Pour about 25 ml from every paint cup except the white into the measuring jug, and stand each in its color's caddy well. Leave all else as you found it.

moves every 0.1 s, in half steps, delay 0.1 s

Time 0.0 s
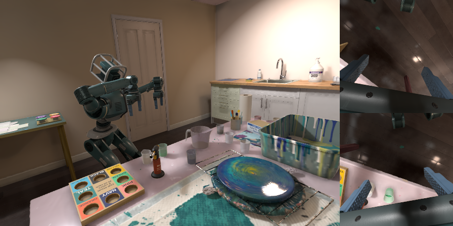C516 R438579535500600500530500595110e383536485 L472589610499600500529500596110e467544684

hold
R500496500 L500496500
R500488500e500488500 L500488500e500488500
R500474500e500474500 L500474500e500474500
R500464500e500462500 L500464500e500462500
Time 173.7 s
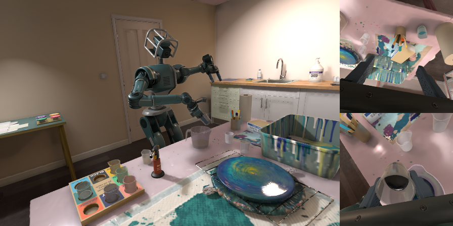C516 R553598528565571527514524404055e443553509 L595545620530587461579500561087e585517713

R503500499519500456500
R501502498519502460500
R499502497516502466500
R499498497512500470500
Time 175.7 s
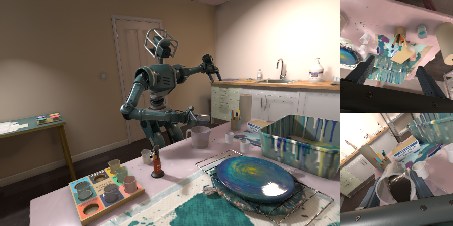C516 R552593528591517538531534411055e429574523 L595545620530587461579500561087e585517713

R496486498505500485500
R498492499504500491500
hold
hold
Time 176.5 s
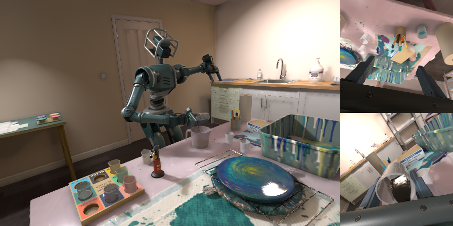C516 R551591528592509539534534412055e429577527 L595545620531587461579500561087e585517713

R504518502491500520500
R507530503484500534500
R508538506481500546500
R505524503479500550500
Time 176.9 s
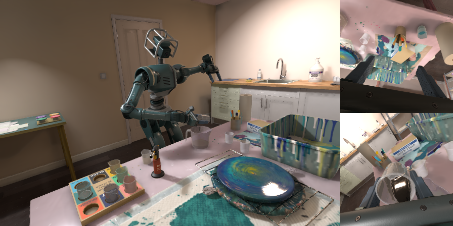C516 R553597529587534536526532409055e432566517 L595545620531587461579500561087e585517713

R502506501479500550500
R499500502477500553500
R498500499476500555500
R497500496475500557500
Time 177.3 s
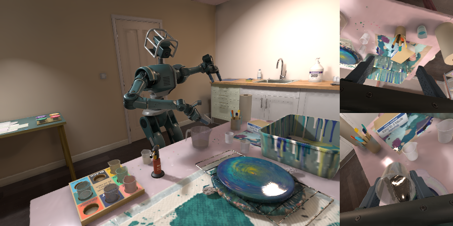C516 R553598529567569528515524404055e442551508 L595545620531587461579500561087e585517713

R494500495477500558500
R490500493475502557500
R486502493475500557500
R485504495476500555500
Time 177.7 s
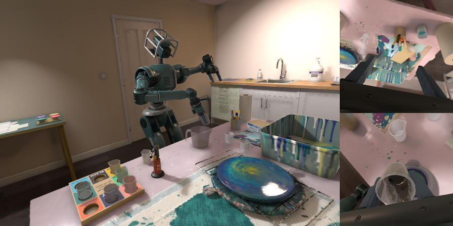C516 R551598527532594513507511401055e460545507 L595545620531587461579500561087e585517713

R485506495478500552500
R486504493483500541500
R489502495489500528500
R494502499493500514500
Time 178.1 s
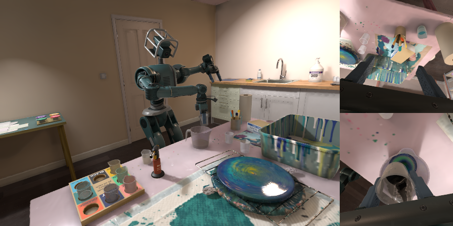C516 R548599526502600501504500400055e474541510 L595545620531587461579500561087e585517713

R497502501
hold
hold
hold
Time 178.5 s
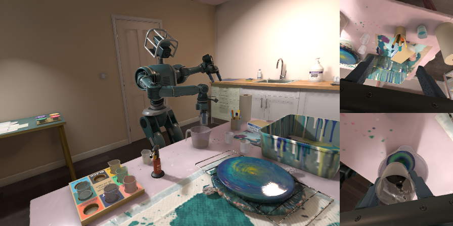C516 R548599526500600499505499400055e475541510 L595545620531587461579500561087e585517713

R494494499
R485486499
R469470496
R453458496
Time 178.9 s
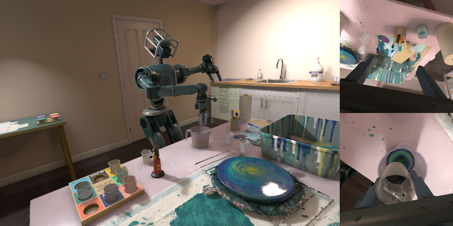C516 R545596526500600499505499400055e472540508 L595545620530587461579500561087e585517713

R434444495
R421432494
R416426491
R417428494
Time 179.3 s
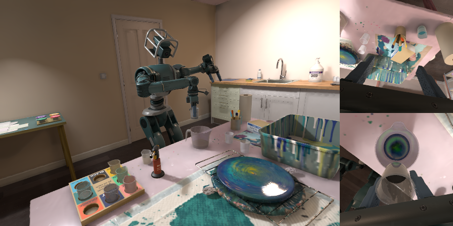C516 R529582524501600499505499400055e457534505 L595545620530587461579500561087e585517713

R427438495
R443450495
R462466496
R478480499
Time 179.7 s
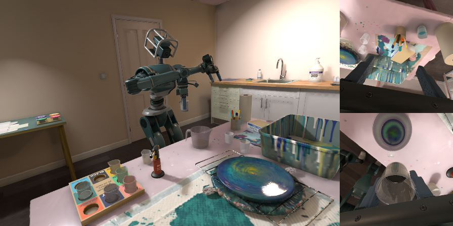C516 R516571524500600499505499400055e445530504 L595545620530587461579500561087e585517713

R491492500
hold
hold
hold
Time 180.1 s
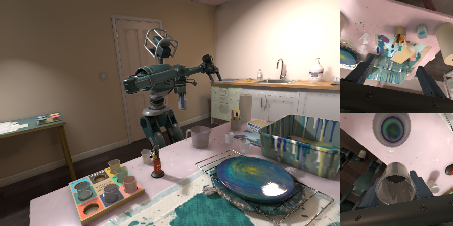C516 R515570524500600499505499400055e444529504 L595545620531587461579500561087e585517713

B499498500
B498492500
R498500499 B496483500
R497500496 B495476501
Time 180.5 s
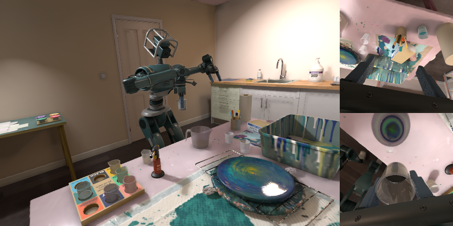C516 R513570522500600499505499400055e442529502 L592545618530587460579500561087e582517711

B493472501
B493472501
B494475500
B496482500
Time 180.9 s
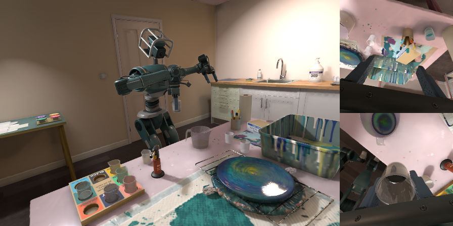C516 R503570514500600499505499400055e432529495 L582545610531587461579500561087e573517704

B498491500
hold
hold
hold
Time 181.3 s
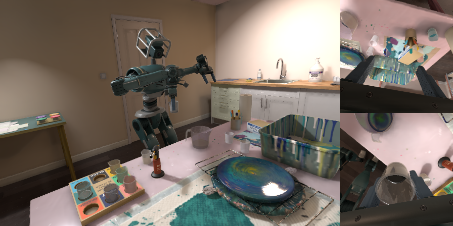C516 R501570513500600499505499400055e431529493 L581545609531587461579500561087e571517702

hold
hold
hold
hold
